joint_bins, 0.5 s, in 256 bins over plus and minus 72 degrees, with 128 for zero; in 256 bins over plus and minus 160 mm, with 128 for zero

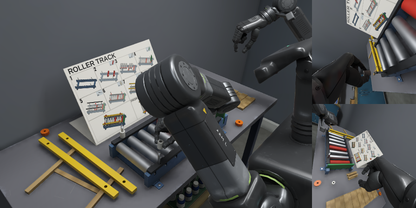R joints 127 74 -67 93 120 -91 -17, 446 -349 283, 11 14 -98, 63 75 18, 9, tips 15 30 124, 16 64 126, 6 43 74, -10 40 66, -21 39 60. L joints 156 14 -114 127 97 -110 97, 390 167 158, -4 69 -72, -95 -24 -18, 5, tips 16 -32 124, 16 -59 125, 6 -45 64, -10 -42 56, -22 -42 51. Torso joints 144. Base. Camera 1 607 693, 57 -60 -56, -72 -70 2

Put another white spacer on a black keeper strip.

128 128 128 128 128 128 128 24 128 128 128 128 128 128 128 128 128 128 128 128 128 128 128 125 128 126 129 127 130 129 0 128 128 128 128 128 128 128 128 128 128 128 128 128 128 128 128 128 128 128
